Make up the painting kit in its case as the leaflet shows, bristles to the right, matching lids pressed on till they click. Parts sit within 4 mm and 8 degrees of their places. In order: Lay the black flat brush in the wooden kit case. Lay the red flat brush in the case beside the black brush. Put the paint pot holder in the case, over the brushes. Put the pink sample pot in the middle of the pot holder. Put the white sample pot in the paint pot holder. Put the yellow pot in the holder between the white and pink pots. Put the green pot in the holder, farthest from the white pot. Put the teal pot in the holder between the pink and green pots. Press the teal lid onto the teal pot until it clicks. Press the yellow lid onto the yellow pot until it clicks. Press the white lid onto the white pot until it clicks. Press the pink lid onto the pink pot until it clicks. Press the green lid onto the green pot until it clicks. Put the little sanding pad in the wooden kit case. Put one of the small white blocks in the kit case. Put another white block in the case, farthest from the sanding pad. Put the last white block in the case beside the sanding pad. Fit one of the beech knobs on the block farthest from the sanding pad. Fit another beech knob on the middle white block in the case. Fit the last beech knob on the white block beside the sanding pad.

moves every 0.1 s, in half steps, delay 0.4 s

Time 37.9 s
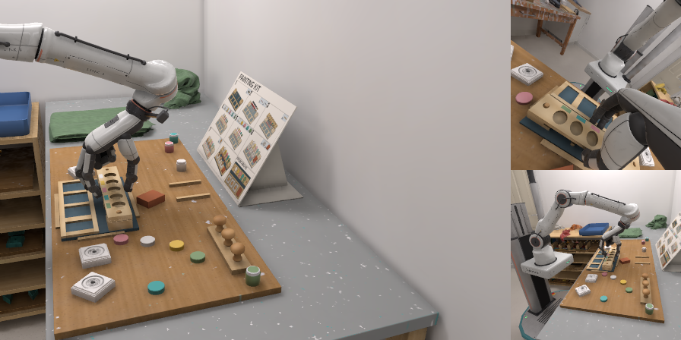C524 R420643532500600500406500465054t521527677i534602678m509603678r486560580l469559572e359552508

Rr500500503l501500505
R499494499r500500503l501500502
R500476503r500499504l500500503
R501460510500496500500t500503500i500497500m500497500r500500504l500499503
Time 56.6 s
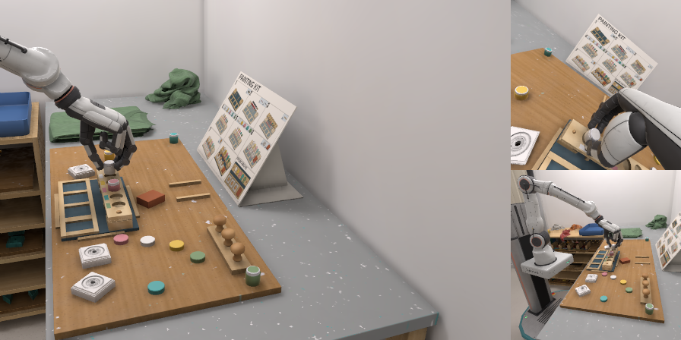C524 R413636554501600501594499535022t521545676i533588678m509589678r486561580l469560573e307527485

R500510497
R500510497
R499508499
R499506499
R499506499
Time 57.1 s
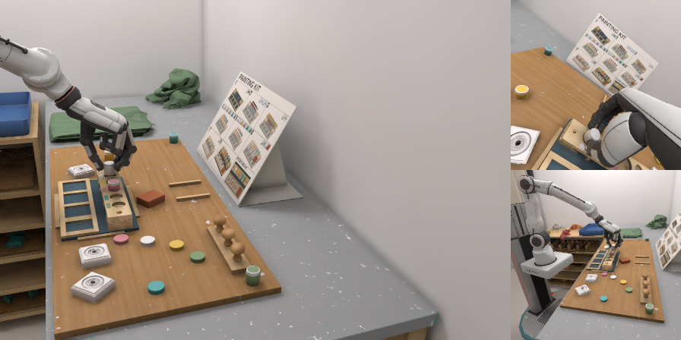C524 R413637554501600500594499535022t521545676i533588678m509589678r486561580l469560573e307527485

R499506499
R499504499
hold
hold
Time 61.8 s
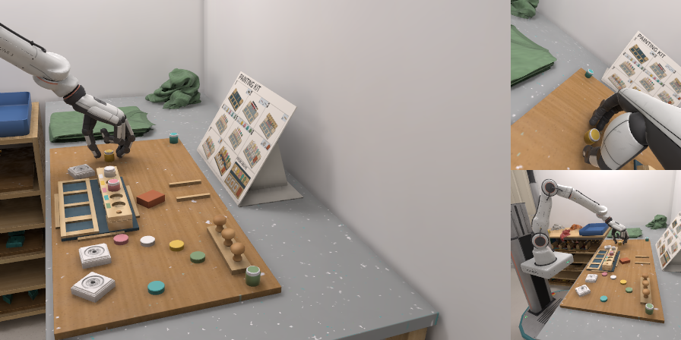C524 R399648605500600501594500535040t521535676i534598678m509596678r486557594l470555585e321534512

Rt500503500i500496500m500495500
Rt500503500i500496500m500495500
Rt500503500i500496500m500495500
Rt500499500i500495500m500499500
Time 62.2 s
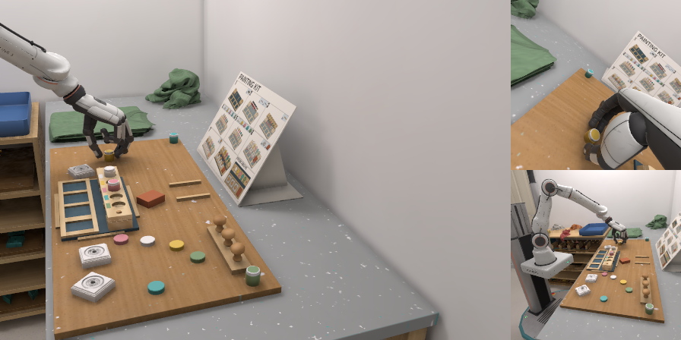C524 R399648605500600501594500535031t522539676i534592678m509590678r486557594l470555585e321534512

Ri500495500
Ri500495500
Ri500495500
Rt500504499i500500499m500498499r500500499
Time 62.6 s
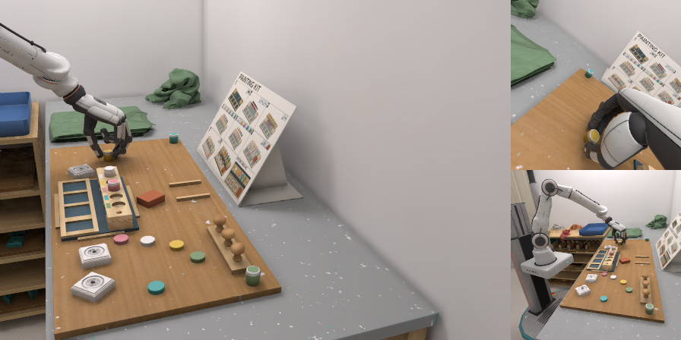C524 R399648605500600501594500535025t522541676i534587678m509586678r486557594l470555585e321534512

Rt500507499i499499499m500497499r500500496l500501497
Rt500506499i499500499l501500496
Rr500500496
Rt501505499i500497499m499497499r500500496l501501496
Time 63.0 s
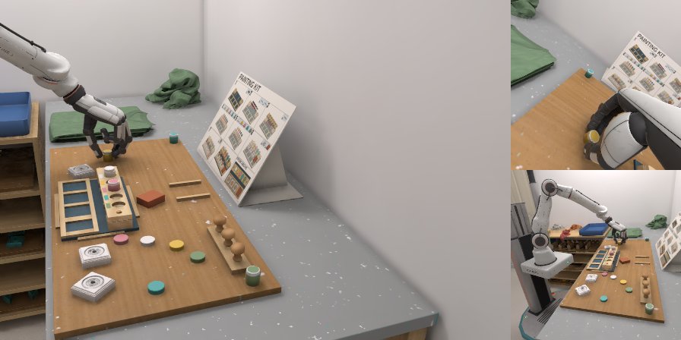C524 R399648605500600501594500535025t521539676i534584678m509586678r486557594l470555585e321534512

Rt501506499r500500496l500501496
Rr500500496
Ri499497499m500497499r499501496l500501497
R500494497t500506499r499501496l500501497
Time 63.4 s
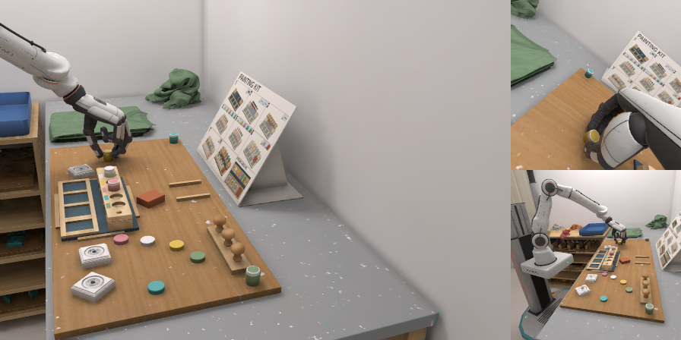C524 R399648605500600501594500535023t521541676i533585678m509586678r486557589l470556580e321534512

R500474497
R500450494r500501497l500501498
R502424487t500507499m500496499r500502498l500501498
R506410477
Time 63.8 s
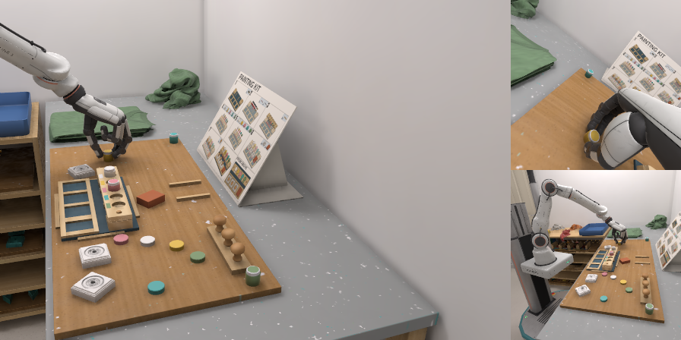C524 R399648605500600501594500535023t522541676i533585678m509585678r486557584l469558576e321534511

R512408458i500496499r500502499
R518418438t501508498m500496498r499502499
R524438421t501509498
R528458408i499496499m500495498r499501499l500501499
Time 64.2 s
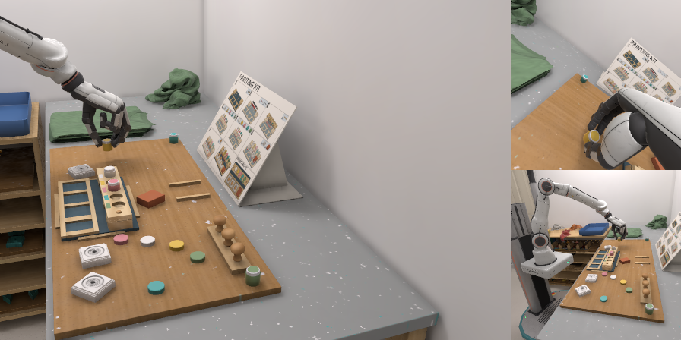C524 R400633602500600501594499535022t521541677i533585678m509585678r486559581l469559573e318531505

R531478400r500501499
R532490399
R531498397
R531502397
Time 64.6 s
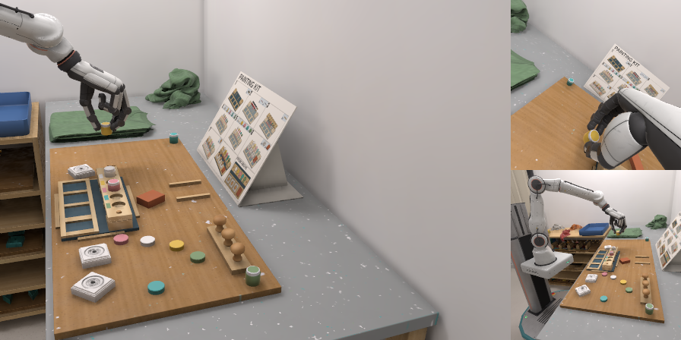C524 R405620586500600502593499535022t522541677i534585678m509585678r485561580l469559573e311528493

R530512399
R530524401
R527544416
R521560432
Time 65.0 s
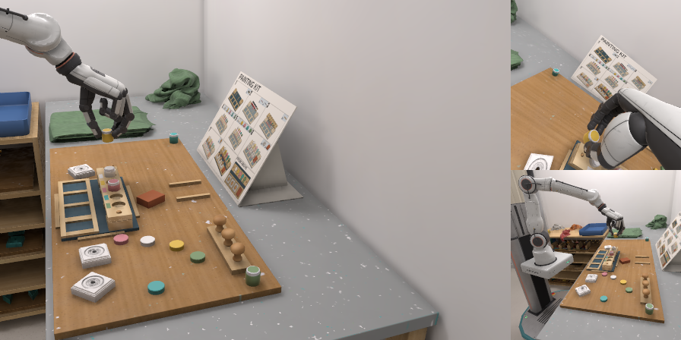C524 R412619562500600502593499536022t522541677i534585678m509585678r486561579l468560572e305527484

R512562458
R505554479
R500530492
hold
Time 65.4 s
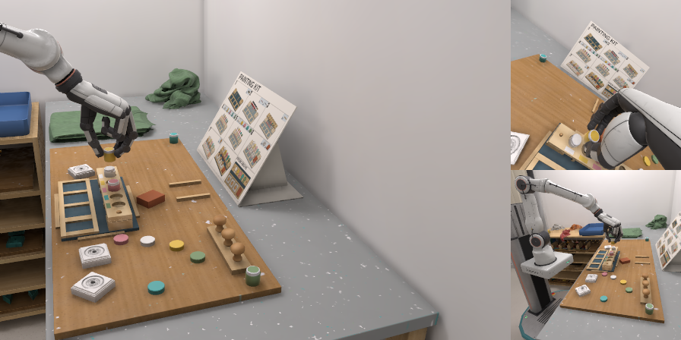C524 R417628546500600502593500536022t522541677i534584678m509585678r486561579l468560572e304527483

hold
Rt500506498i499497499m500497498
R500500500
R500504500
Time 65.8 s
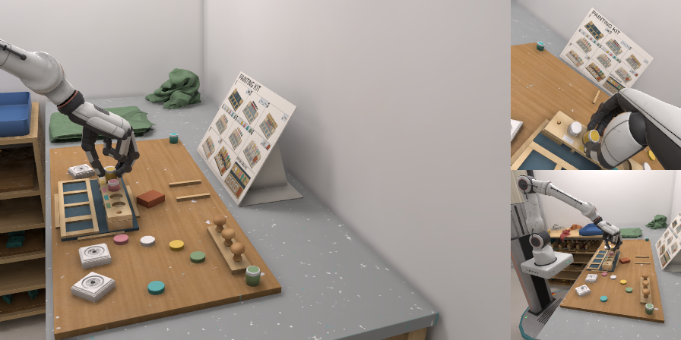C524 R418636543500600501594500535022t522541677i534584678m509585678r486561579l468560572e306527484

R501508499m500497499l501499501
R500508497
R499508499
R499508499
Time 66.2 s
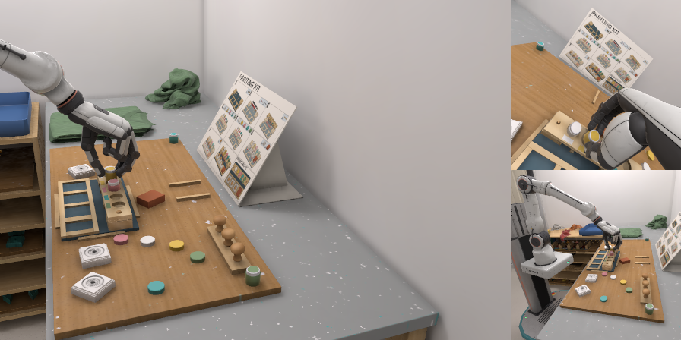C524 R418636544500600501594499535022t521541676i533584678m509585677r486561579l468560572e306527484

R499508499
R499506499
R499504499
R499502499
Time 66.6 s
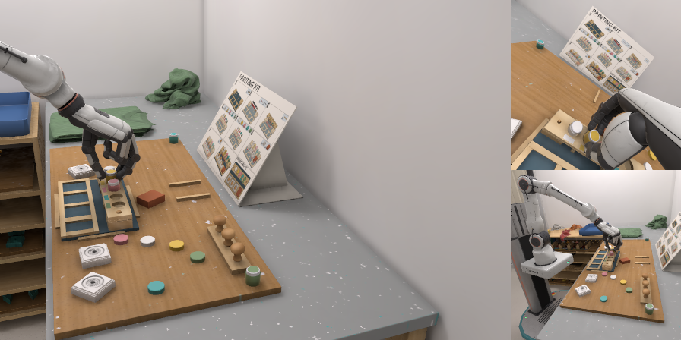C524 R418638544500600501594500535022t521541676i533584678m509585677r486561580l469559573e307527485

hold
hold
Rt500505499i500498499m500497499
Rt500502500i500499500m500499500
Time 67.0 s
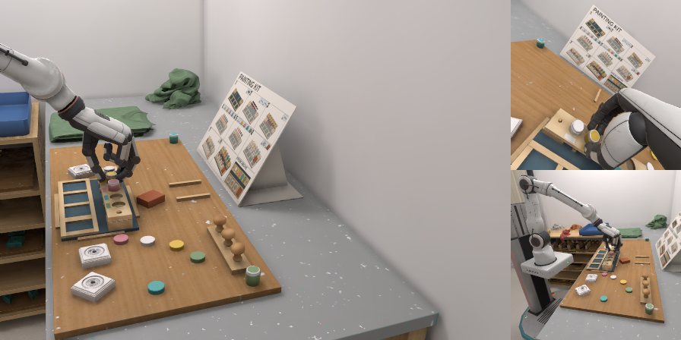C524 R418639544500600501594499535022t521541676i533585678m509585677r486561580l469559573e308527485

Rt500499500i500501500m500501500
Rt500499500i500501500m500501500
Rt500498500i500502500m500502500
Rt500498500i500503500m500503500
Rt500494500i500508500m500508500r500499502l500499502
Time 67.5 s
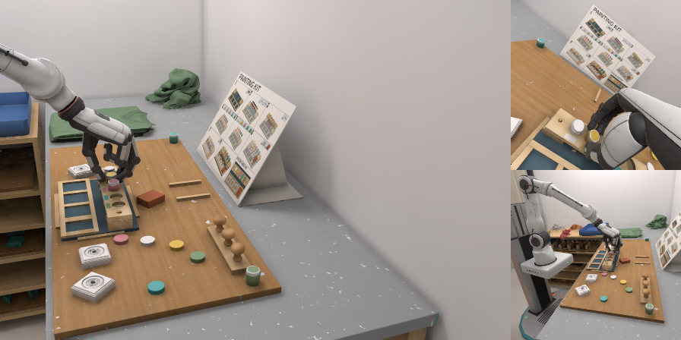C524 R418639544500600501594499535024t521540676i534585678m509586678r486561580l469559573e308527485

Rt500496500i500509500m500508500r500500505l501498505
Rt500499500r500497508l500499504
Rr500498505l501498508
R499496499r500499503
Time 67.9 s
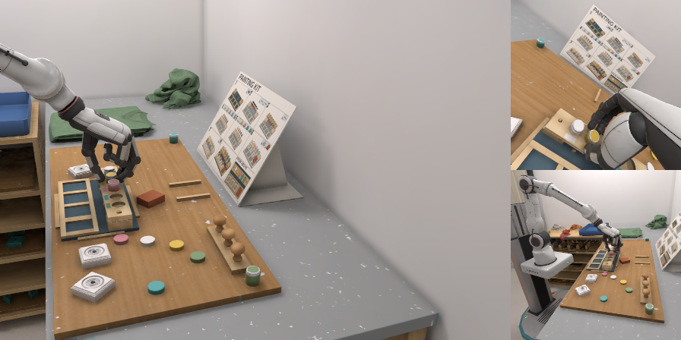C524 R418639544500600501594499535031t521537676i534589678m509590678r486561580l469559573e308527485

R499476499t500501500r500498505l501499505
R504456493t500498500i500503500m500503500l501500503
R529456469499502499500r500498504
R557468444r500500503
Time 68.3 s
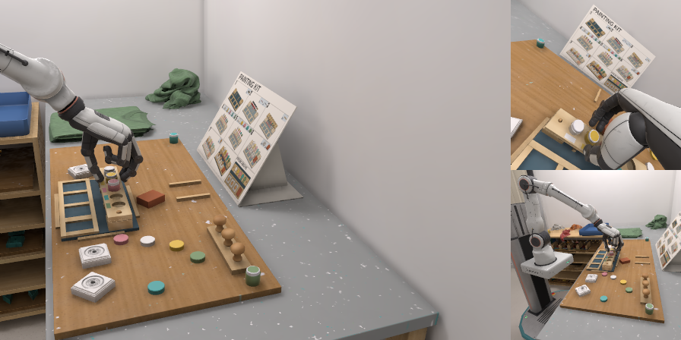C524 R418639544500600501594500535038t521536676i534596678m509596678r486558587l469556581e308527485

R573484429500502500500
R577492425500502500500
R575498425500504500500
R575498425499506499500
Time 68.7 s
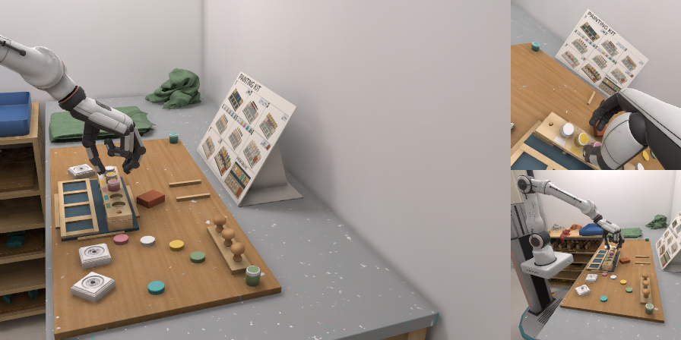C524 R424631538501600500594499534043t521534676i534599678m509598678r486556592l470556584e307527484

R576498423499506499500
R575498425500506497500
R576500423500506497500
R576500423499506499500
